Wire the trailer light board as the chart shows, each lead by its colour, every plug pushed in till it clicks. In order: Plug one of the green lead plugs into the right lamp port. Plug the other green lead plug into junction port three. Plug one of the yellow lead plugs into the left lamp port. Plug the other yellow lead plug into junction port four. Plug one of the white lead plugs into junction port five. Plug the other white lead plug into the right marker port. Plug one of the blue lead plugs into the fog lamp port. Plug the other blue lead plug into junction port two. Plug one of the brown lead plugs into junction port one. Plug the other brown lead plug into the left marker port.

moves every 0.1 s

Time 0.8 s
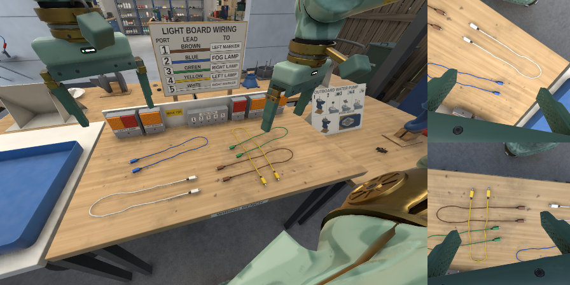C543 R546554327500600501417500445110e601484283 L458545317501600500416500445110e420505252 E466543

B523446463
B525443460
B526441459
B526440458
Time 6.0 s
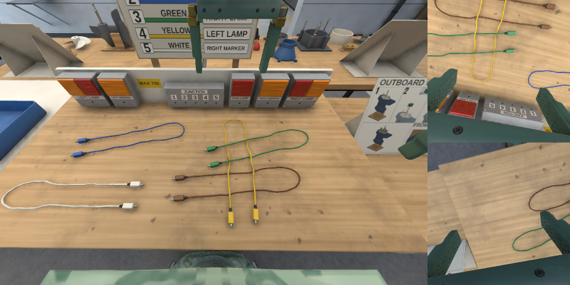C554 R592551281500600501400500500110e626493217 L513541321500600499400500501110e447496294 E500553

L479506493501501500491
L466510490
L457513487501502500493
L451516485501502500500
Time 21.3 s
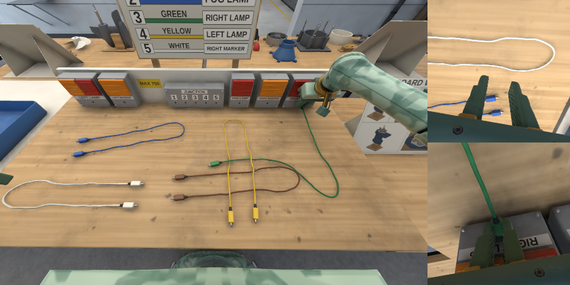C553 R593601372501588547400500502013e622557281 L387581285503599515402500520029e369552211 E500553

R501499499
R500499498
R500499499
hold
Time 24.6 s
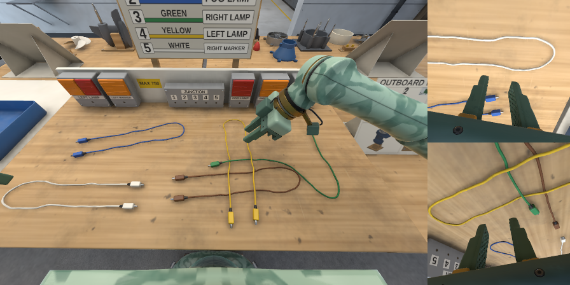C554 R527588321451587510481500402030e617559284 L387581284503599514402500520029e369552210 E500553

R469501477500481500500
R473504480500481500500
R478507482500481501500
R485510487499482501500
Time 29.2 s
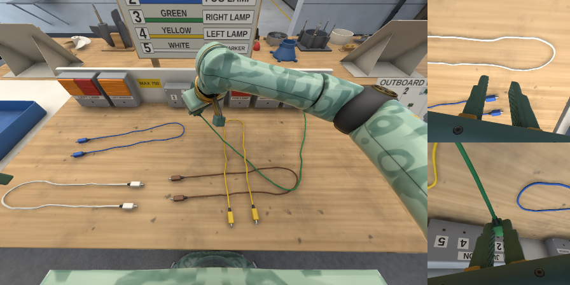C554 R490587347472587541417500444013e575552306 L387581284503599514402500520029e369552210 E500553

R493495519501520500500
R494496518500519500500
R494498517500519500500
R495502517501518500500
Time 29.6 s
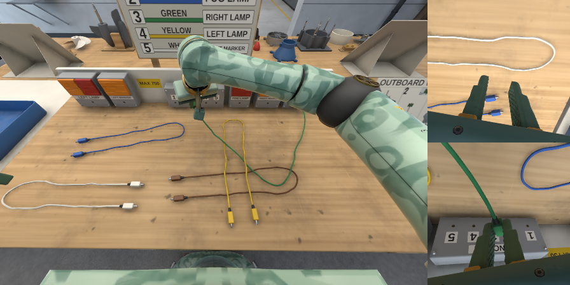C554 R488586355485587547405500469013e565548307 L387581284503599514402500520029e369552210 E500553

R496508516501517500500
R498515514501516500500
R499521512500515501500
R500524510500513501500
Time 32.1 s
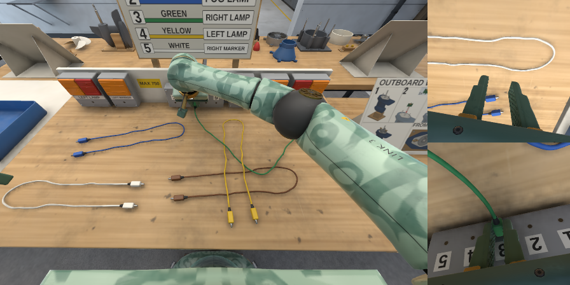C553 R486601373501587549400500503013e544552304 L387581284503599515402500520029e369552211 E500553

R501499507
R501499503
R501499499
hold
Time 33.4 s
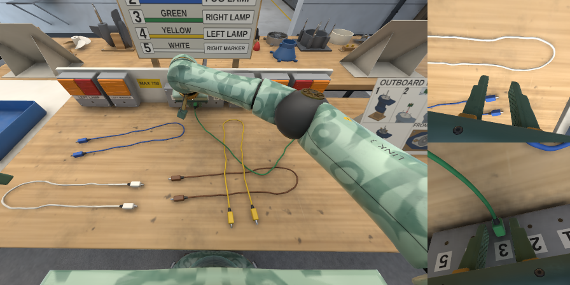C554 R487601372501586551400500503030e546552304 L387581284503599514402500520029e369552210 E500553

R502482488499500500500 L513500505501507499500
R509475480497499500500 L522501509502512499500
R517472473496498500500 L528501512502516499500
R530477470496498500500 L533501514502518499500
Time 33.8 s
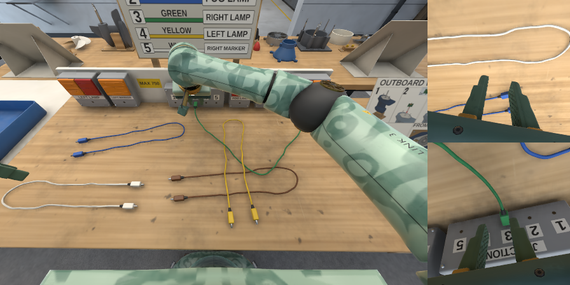C554 R490591364500588548400500501030e555549306 L395582288506599515406500535029e368550215 E500553

R540486469496498500500 L534501514503518499500e496492521
R546493470495498499500 L534501514503518499500e497492524
R548496471495498499500 L534501514503519499500
R549497471495498499500 L534501514502519498500
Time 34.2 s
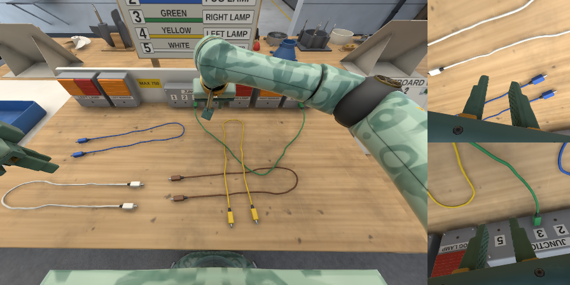C554 R507587352498590544400500497030e576547306 L409583294511598516419500559029e366546225 E500553

R549498471495498499500 L535502514502519498500
R549498472495498499500 L535502514502519498500
R549498472495499499500 L534502514502519497500
R549498471495499499500 L534501514502519497500
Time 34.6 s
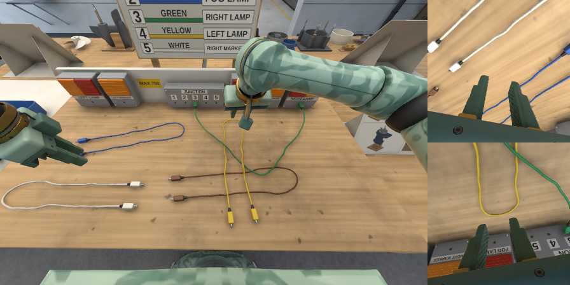C554 R527586340498592539400500494030e598546300 L424584300518597514438500579029e366538238 E500553

R548498471495498500500 L534501513502519497500
R549497471496498500500 L535501512502519497500
R549497471496498499500 L535501511502518497500
R548498471495498499500 L535501508502518497500e513485534
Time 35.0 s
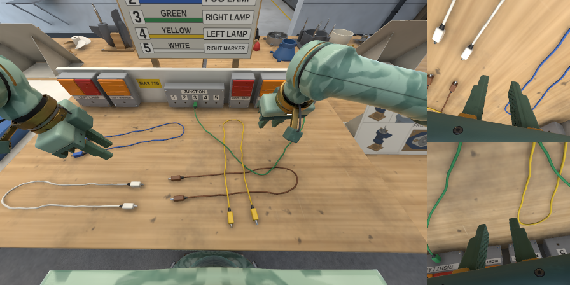C554 R547585328497594535400500491030e617544287 L438585305525596510462501592029e370531252 E500553

R548498472495498499500 L535501507501519498500e514486533
R549498471495498499500 L536502504501519497500e515489532
R549498471495498499500 L537502502501519497500e518492531
R549497471496498499500 L537501500501519497500
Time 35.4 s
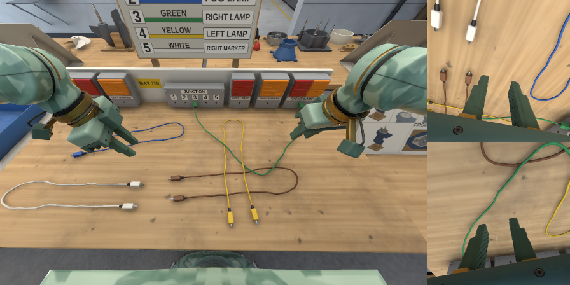C554 R565584318496595530401500488030e633543268 L451586307530595504485501599029e376526266 E500553

R548497471496498499500 L537501498500518497500
R548497471496498499500 L537502496500518497500
R548497472495498499500 L538502494500519497500
R549497471495498499500 L539502492500519497500
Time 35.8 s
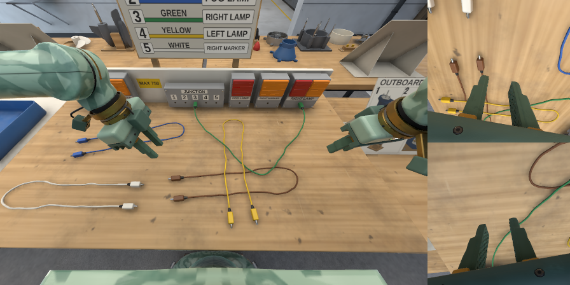C554 R587583305496597524401500485030e642540243 L469587306534594494516501599029e386524279 E500553

R549497471496498499500 L539502490500518497500
R549497471496498499500 L538502488499518497500e528499526
R548497472496498499500 L539502486499519497500
R545498474496499499500 L540502484499519497500
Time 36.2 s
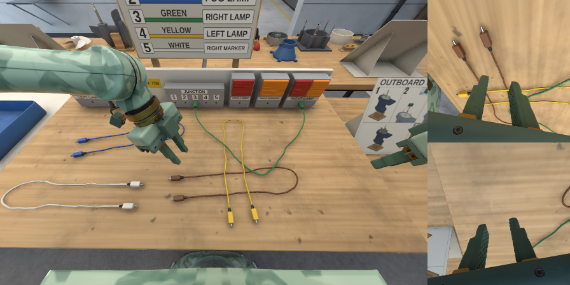C554 R607581293497598519402500482030e642536219 L486588301534593484542500591029e398524290 E500553

R540498477497499499500e493498465 L540502481499518498500
R530498482497499499500e495501475 L539502480499518498500
R521498487 L540502479499519498500
R510499494 L539503479499519497500
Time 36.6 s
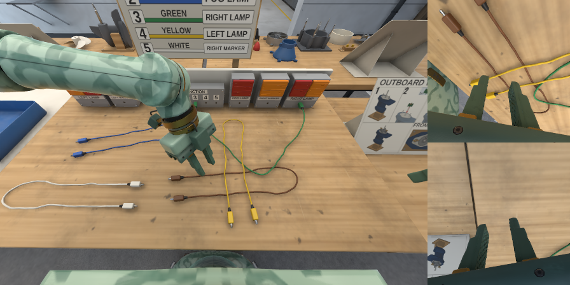C554 R620581285497599515402500480030e640535207 L502589293530591473565501576029e414526300 E500553

R504500498 L539503479498518497500
L539502479498518498500
L538502479498519498500
L534504481498519498500
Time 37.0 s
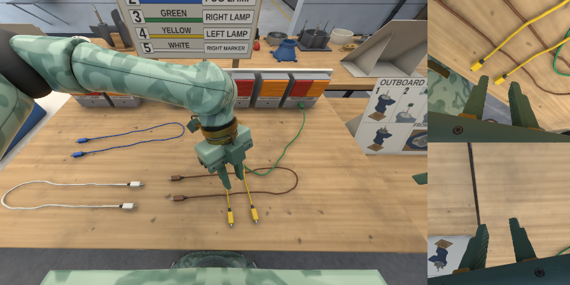C554 R621581284497599515402500480030e640535207 L519590284524590463583500555029e434531306 E500553

L529506484498518498500
L522508487498518499500
L516510490498518499500
L508511494498517499500e521511499
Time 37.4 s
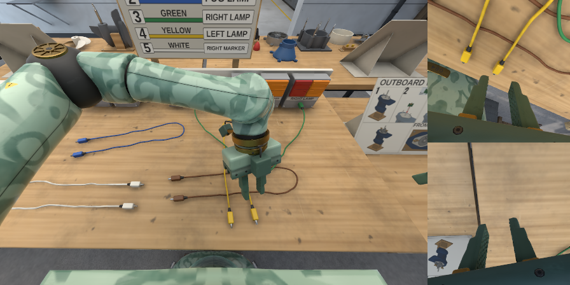C554 R621581285497599515402500480030e640535207 L528593279516588455594500534029e449536307 E500553

L502511496498515499500
L500509498499512499500
L499507499499508500500
hold
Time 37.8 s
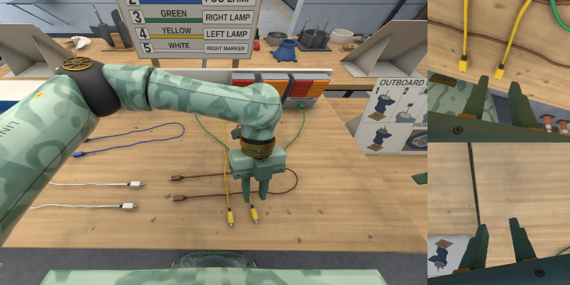C554 R621581285497599515402500480030e640535207 L529598277507587450599500513029e454540307 E500553

L499501500500501500500
hold
hold
L502506494
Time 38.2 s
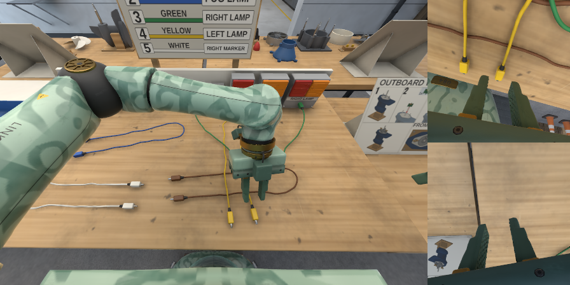C554 R621581285497599515402500480030e640535207 L529598277506587450599500512029e454541306 E500553

L504513488
L504518485
L504518485
L502517487
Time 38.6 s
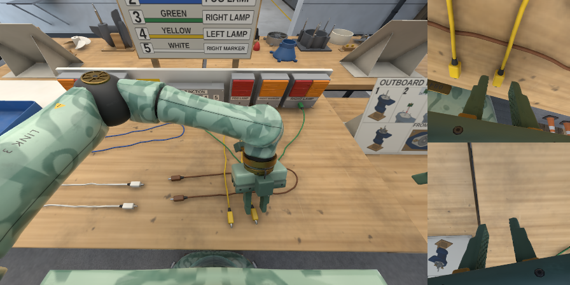C554 R621581285497599515402500480030e640535207 L531605272506586450599500512029e456545306 E500553

L501514491501500500500
L500508495
hold
hold
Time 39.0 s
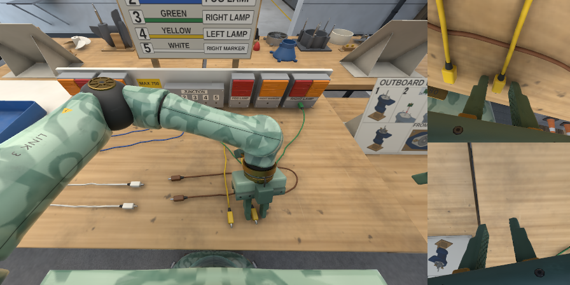C554 R621581285497599515402500480030e640535207 L531609269506587451599500512029e457548306 E500553

L500499500500500500471
hold
hold
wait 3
L497492501500497500500
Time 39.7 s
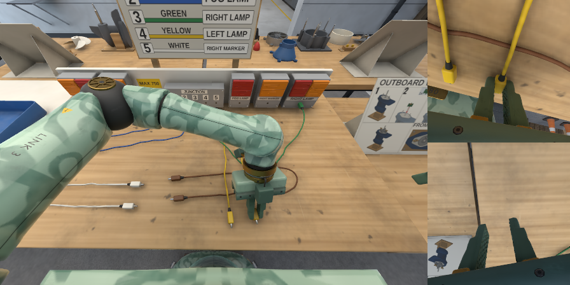C554 R621581285497599515402500480030e640535207 L531608270506587451599500512013e457548306 E500553

L494483503500492500500
L490474506500488500500
L487470508500485500500
L481472511500483500500e464476502
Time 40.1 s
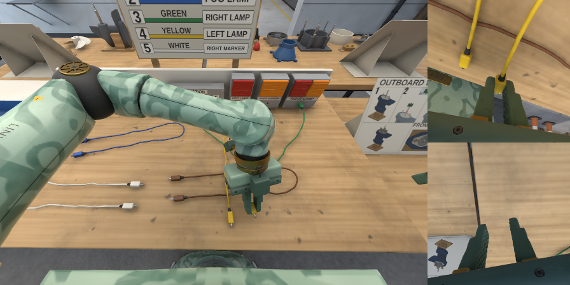C554 R621581285497599515402500480030e640535207 L528599272514587453596500528013e449541307 E500553

L476477514499481500500e458479500
L470485517499481500500e453487497
L466492520499481500500e450492493
L464496521500482500500
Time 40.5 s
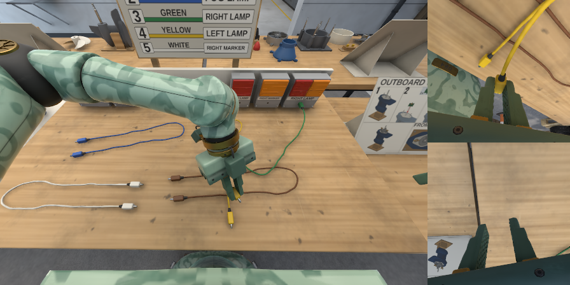C554 R621581284497599515402500480030e640535206 L518592278525587457587500550013e429534305 E500553

L464497521500482500500
L463498521500481500500
L462498522500481500500
L462498522500481500500
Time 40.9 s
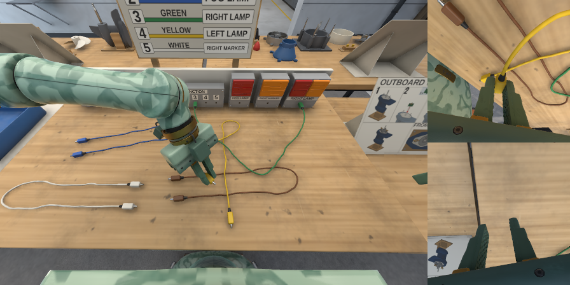C554 R621581284497599515402500480030e640535206 L502591287536587466569499572013e408533298 E500553

L463497522500482501500
L463498522500482501500
L463498522500482500500e466497472
L462498522500481500500
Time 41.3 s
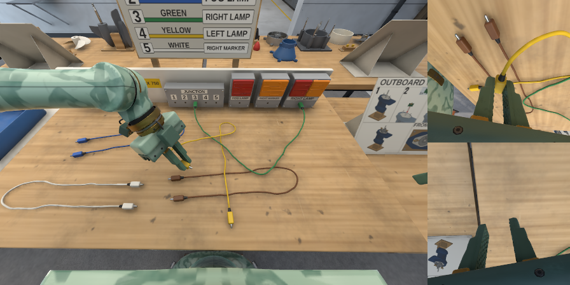C554 R621581284497599515402500480030e640535206 L485590298545587478545500589013e392533287 E500553

L461497522500481500500
L461498522500481501500
L462498523500481501500
L462498523500481500500
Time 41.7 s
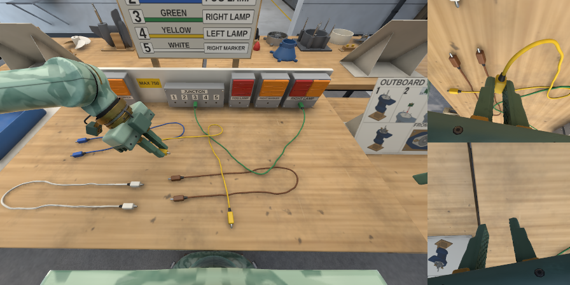C554 R621581284497599515402500480030e640535207 L471590306549587489522500598013e380533274 E500553

L461498523500481500500
L461498522500481500500
L461498523500481501500
L461498523500481501500
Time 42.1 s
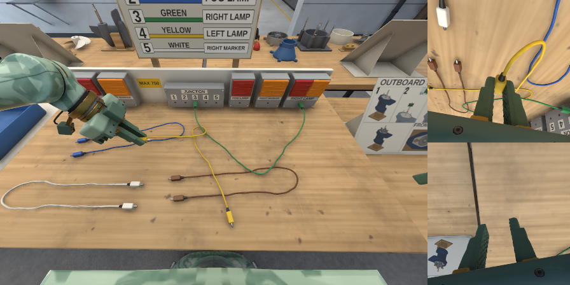C554 R621581284497599515402500480030e640535207 L454589316550586503494500600013e374535263 E500553

L461497523500481500500e492500482
L461497522500481500500e493498483
L461497522501481500500
L460499522500481501500
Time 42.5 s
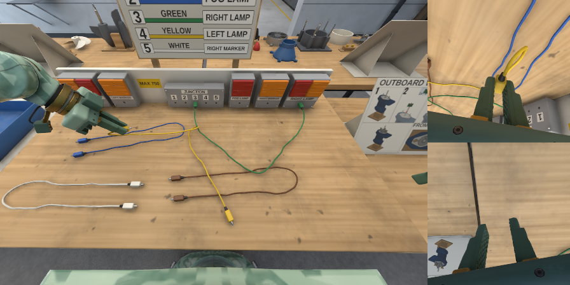C554 R622581285497599515402500480030e640535207 L436588327547586518464500593013e371535256 E500553

L460498522500481501500
L460498522500481500500
L460498522501481500500
L459498522501481501500
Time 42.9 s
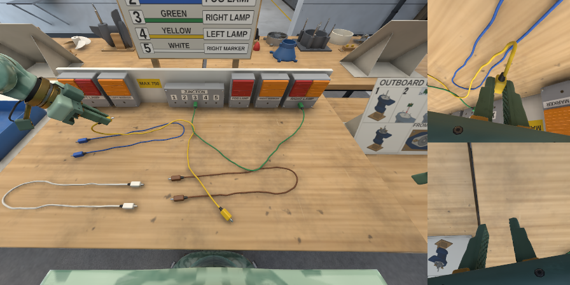C554 R621581285497599515402500480030e640535207 L419588337540587530440501580013e369536253 E500553

L459497522500481501500
L460497522500481500500
L460497522500481500500
L459498522501481501500
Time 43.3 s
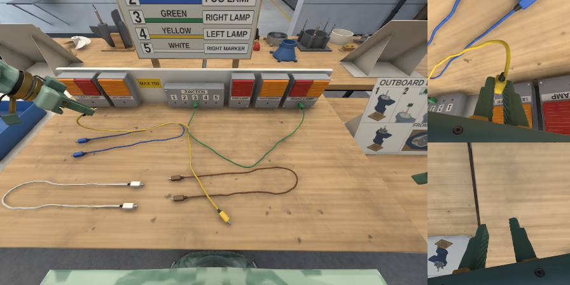C554 R621581285497599515402500480030e640535207 L402587346531587539420501560013e370536254 E500553

L460498521501481501500e502495506
L464501520500481500500
L470504518500482501500
L476509515500483501500
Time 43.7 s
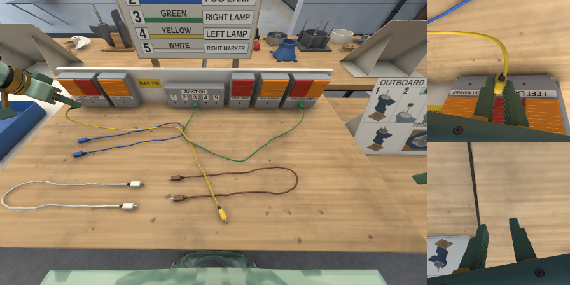C554 R621581285497599515402500480030e640535207 L387587355519587546407501537013e371535257 E500553

L482511512501485501500
L487514510501486500500
L491517509501486500500
L495519508500487500500
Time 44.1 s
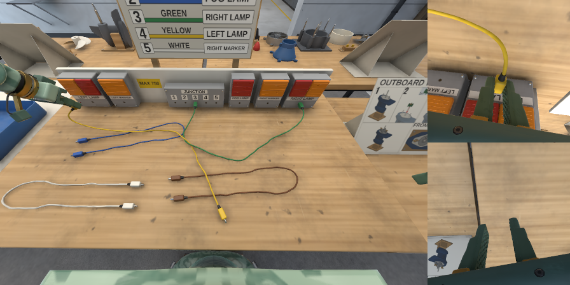C554 R621581285497599515402500480030e640535207 L381592359510587549402501519013e372536260 E500553

L497519506500488501500
L499517504500490501500
L500512503501493500500
L500506501500496500500
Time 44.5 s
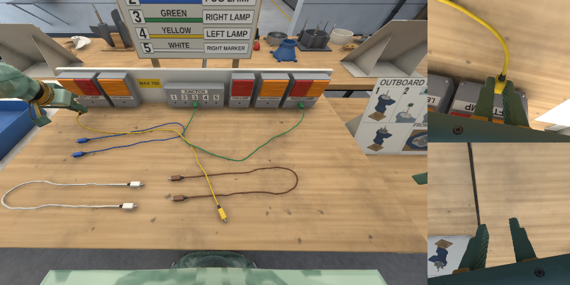C554 R621581285497599515402500480030e640535207 L380601361501587550400500502013e374537263 E500553

hold
L500499500500500500500
hold
hold
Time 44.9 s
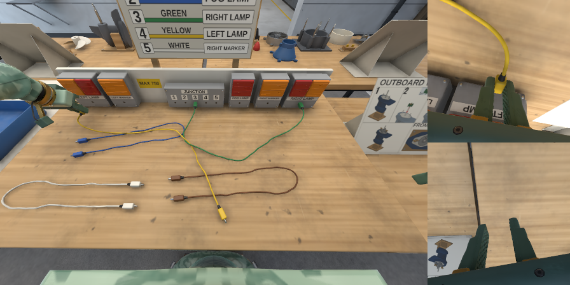C554 R621581285497599515402500480030e640535207 L380601362500587550400500500013e374537264 E500553

L500501503
L501502507
L501502510
L500501510
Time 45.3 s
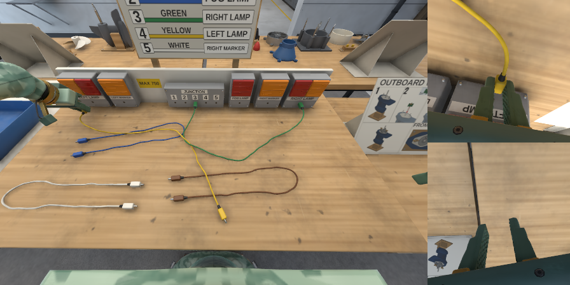C554 R621581285497599515402500480030e640535207 L380602364500587550400500501013e375538266 E500553

L501500510
L501500509
L500500509
L500500509
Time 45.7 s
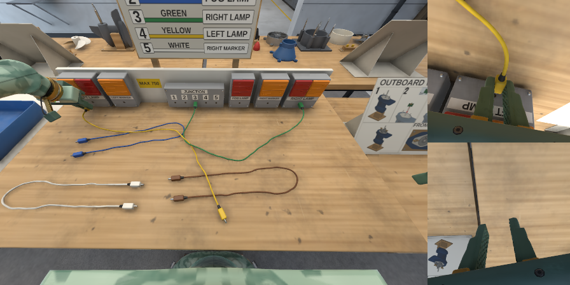C554 R621581285497599515402500480030e640535207 L380602369501587550400500501013e377538270 E500553

L500499509
L500499507e505498509
L500499506e505497508
L500499506
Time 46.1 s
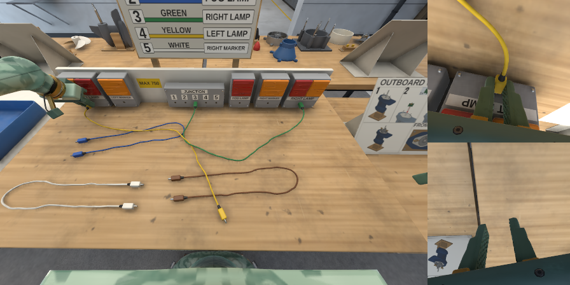C554 R621581285497599515402500480030e640535207 L380602372500587549400500501013e380538274 E500553

L500499506
L500499507
L500499509
L500499510
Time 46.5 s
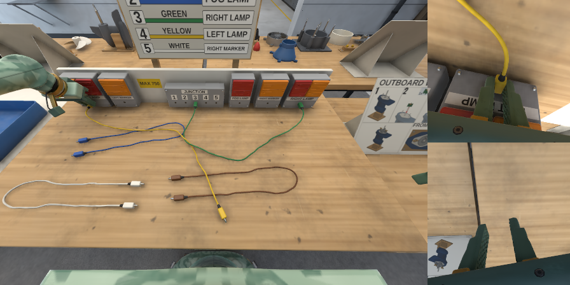C553 R621581285497599515402500480030e640535207 L380603373501588548400500501013e381538276 E500553

L500499510
L500499506
L500499501
L500499498
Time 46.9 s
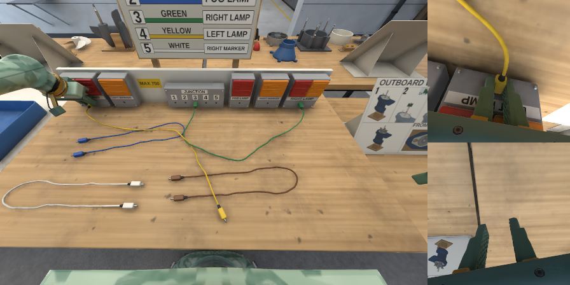C554 R621581285497599515402500480030e640535207 L380603374500587549400500501013e382538276 E500553

L500499497
R500499499
hold
L501499498
L501499498499500500517
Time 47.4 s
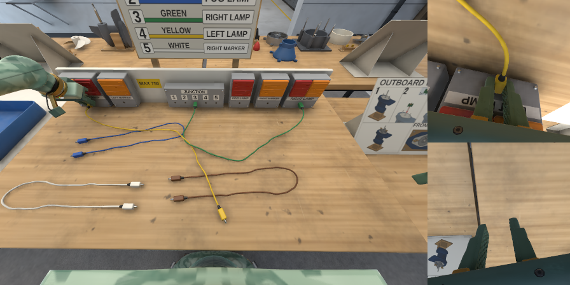C554 R621581284497599515402500480030e640535206 L380603374500587550400500500013e381538275 E500553

hold
hold
hold
L500499499
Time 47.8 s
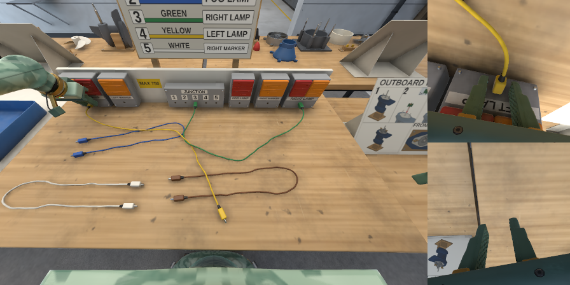C554 R621581285497599515402500480030e640535207 L380602373500587549400500500030e381538275 E500553

L500493495500503500500
L501485491500507500500
L504478486501512500500
L509475481500516500500
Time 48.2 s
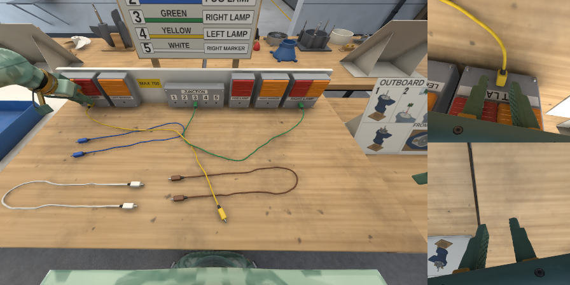C554 R621581285497599515402500480030e640535207 L382596369506587549401500513030e378537271 E500553

L516478478500518500500
L523483477500519499500
L531491476499519499500
L537496475499519500500
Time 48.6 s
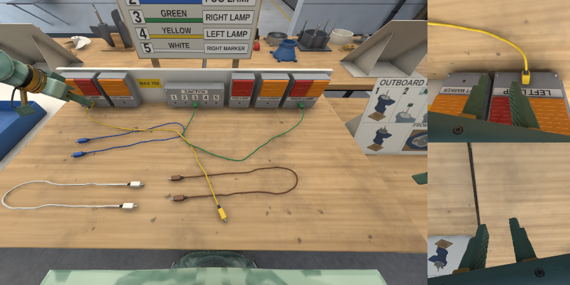C554 R621581285497599515402500480030e640535207 L390590361517587546406500535030e373536263 E500553

L540499475500520500500
L540500475500520500500
L540501475499519499500e497498493
L541500474499519499500
